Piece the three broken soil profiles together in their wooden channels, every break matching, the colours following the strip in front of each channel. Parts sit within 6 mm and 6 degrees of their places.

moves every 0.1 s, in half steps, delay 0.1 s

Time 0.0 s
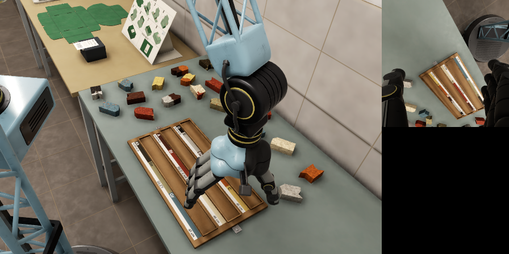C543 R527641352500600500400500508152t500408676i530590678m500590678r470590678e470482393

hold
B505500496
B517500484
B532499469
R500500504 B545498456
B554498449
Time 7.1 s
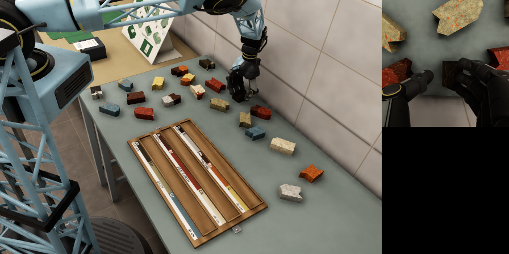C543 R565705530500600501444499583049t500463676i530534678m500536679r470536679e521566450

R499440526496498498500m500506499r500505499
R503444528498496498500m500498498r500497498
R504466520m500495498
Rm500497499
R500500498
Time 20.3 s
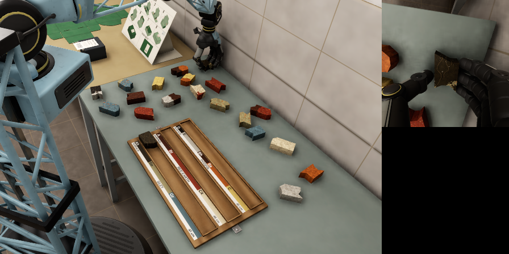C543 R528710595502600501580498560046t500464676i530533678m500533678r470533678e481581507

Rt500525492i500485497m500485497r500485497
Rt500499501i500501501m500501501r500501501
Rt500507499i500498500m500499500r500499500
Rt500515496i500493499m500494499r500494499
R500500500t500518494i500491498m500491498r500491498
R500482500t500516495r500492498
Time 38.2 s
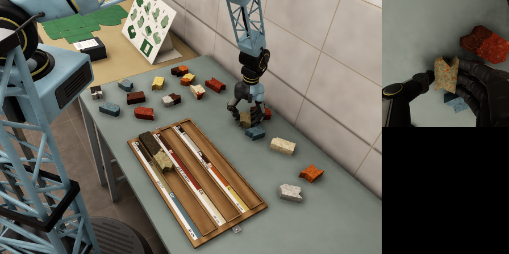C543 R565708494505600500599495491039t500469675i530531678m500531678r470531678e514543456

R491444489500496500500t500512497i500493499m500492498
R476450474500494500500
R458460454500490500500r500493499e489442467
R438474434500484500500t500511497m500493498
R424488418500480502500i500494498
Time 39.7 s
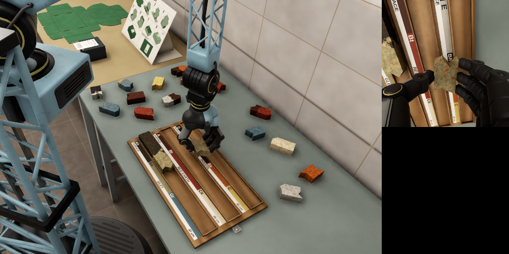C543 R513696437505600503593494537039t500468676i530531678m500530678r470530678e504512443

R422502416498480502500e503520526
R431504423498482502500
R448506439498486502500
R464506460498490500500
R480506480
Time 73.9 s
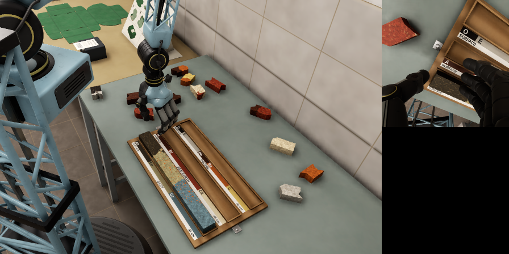C543 R476696468500600500585500447061t500457676i530542678m500541678r470541678e490513473

R444500617502540500500
R449498614502538500500
R451500608500536500500
R452502604500534500500
R454504596500534500500
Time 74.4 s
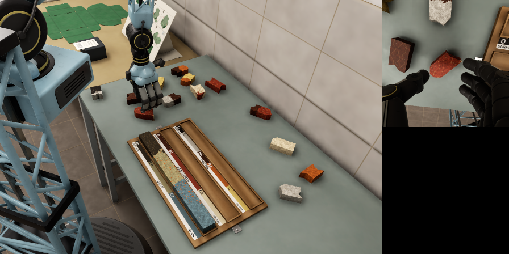C543 R460696502500600500557499418061t500457676i530542678m500541678r470541678e467513496

R459504588502532500500
R462504585502528500500
R469506569500522500500
R477508550500516500500
R487506527500508500500
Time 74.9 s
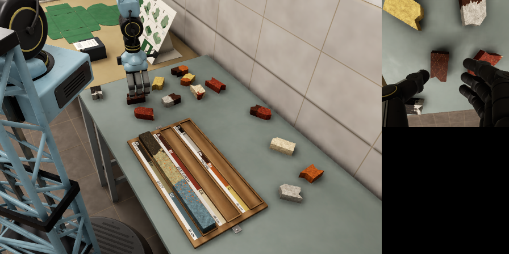C543 R450698524500600500535500406061t500457676i530542678m500541678r470541678e442515511

hold
hold
R500498500
R500500500t500501500i500499500m500499500r500499500
R500516500t500504500i500496500m500496500r500496500
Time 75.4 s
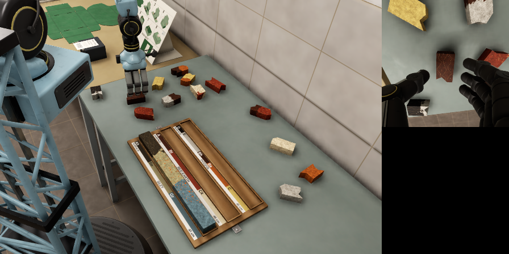C543 R449698526500600500532500405061t500457676i530542678m500541678r470541678e437516514

R498538500t500508500i500492500m500492500r500492500
R498552500t500510500i500490500m500490500r500490500
R498552498t500501500i500499500m500499500r500499500
R500538498t500508498i500496499m500496499r500496499
R500522500t500502500i500498500m500498500r500498500
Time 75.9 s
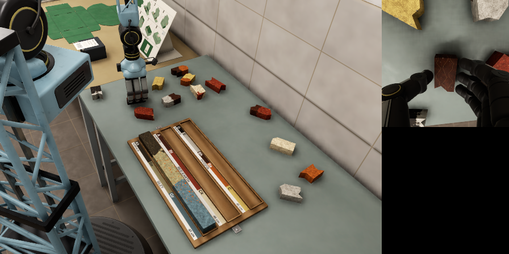C543 R448709526500600500532500405047t500464676i530534678m500534678r470534678e443524516

R500510500t500505500i500495500m500495500r500495500
Rt500500501i500500501m500500501r500500501
Rt500509498i500497499m500497499r500497499
Rt500517495i500493498m500493498r500493498
Rt500518494i500492497m500492497r500492497
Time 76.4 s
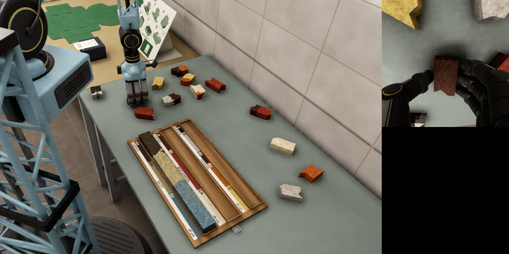C543 R448711526500600500532500405041t500467676i530532678m500531678r470531678e446527517

R500486500t500516495i500491498m500491498r500491498
R500466500
R502450496500498498500t500514496
R507444489500492498500
R519448474500476500500i500492498m500492498r500492498
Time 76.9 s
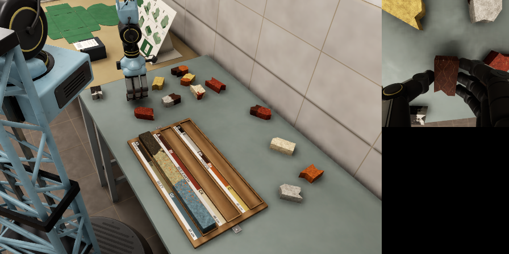C543 R449705526500600500533500406039t500469675i530531678m500531678r470531678e442522515

R535460453500458502500t500513496
R547476432500442502500
R556490421500432500500i500493499
R561498414500426500500
R561500410500422502500
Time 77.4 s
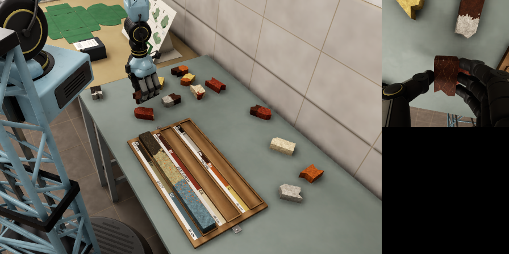C543 R460696510500600500574500432039t500469675i530531678m500531678r470531678e455513503

R563498406500418502500
R565498406500418500500
R563500406500418500500
R565500408500420500500
R561500412500424500500t500512497m500493499r500493499e552502445
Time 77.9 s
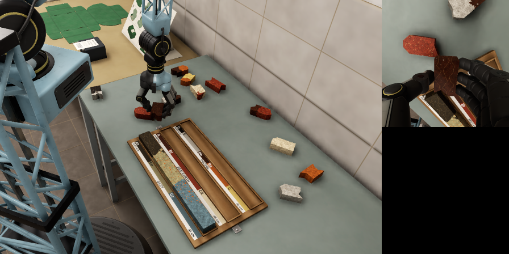C543 R477696485500600500600500502039t500469675i530531678m500531678r470531678e478512486

R554502421500432500500
R542506438500444500500
R530506457498462500500m500493498
R519504474498478498500t500512497i500494499
R507502491t500511497r500494498
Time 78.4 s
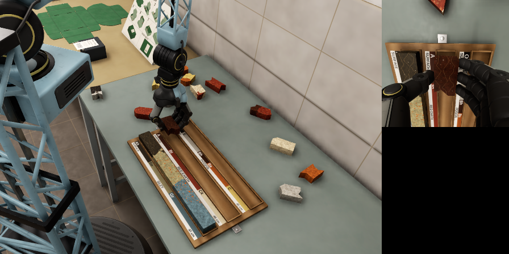C543 R489698468500600500586501551039t500468675i530531678m500531678r470531678e490514474

hold
R500500500500500500500
Rm500494499
Rr500494499
R498508502
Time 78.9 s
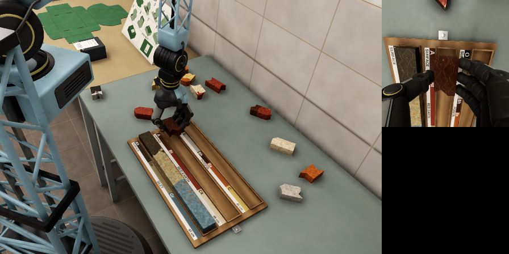C543 R489698467500600500585500553039t500468675i530531678m500531678r470531678e490514474

R495524506
R495534506
R498534504
R498528502
R498520502
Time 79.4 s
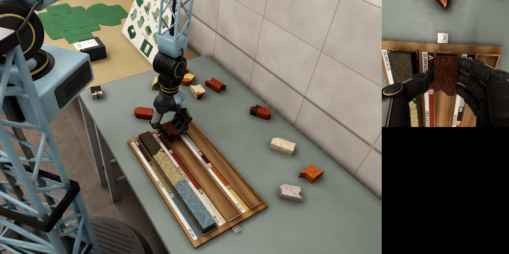C543 R489705468500600500585500553039t500468675i530531678m500531678r470531678e492521478

R498514504
R498508504
R498504502
hold
hold
R500500500500498500500t500505499i500497499m500497499r500497499
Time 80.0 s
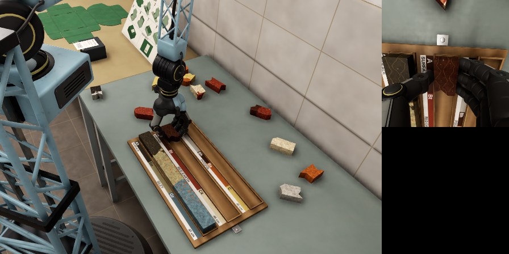C543 R488708469500600500585500553039t500468675i530531678m500531678r470531678e492525480

R500498500t500499500i500499500m500499500r500499500
Ri500501500m500501500r500501500
hold
Rt500500499i500501500m500502500r500502500
Rt500499500i500502500
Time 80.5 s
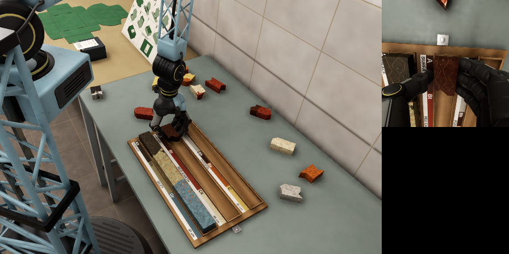C543 R488708469500600500585500553042t500466676i530532678m500532678r470532678e492524480

Ri500501500
R500486500t500496500i500504500m500503500r500504500
R500468500t500493500i500507500m500507500r500507500
R506452503t500490500i500509500m500509500r500509500
R514446505500498500500t500489501i500510500m500511500r500511500
R533460513500496500500t500489501i500510500m500510500r500510500
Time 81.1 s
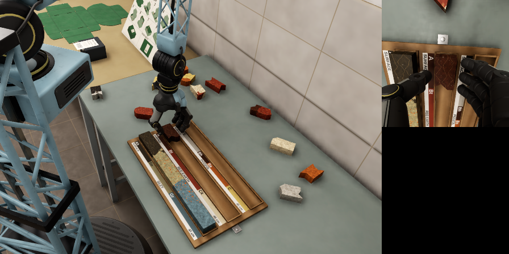C543 R489702469501600500585500553056t500460676i530539679m500539678r470539678e490518477

R556480522500492500500t500492500
R581496532500488500500
R603500538500484500500
R611500541500482500500
R613498541502482498500
